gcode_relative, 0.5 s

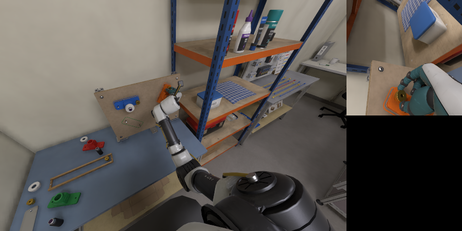R 637 -349 1181, 100 -1 0, -1 -87 -50, 6, tips 5 32 125, 24 62 126, 7 44 73, -9 40 66, -21 40 60. Base. Head -30 42. Camera 66 -45 1544, 64 -37 -67, -50 -87 0

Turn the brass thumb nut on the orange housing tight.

G91 G1 X0.0 Y0.0 Z0.0 A0.0 B0.0 C0.0 S6.8
M100 (thumb) 3.8 -8.3 1.1
M100 (index) -5.1 8.3 1.6
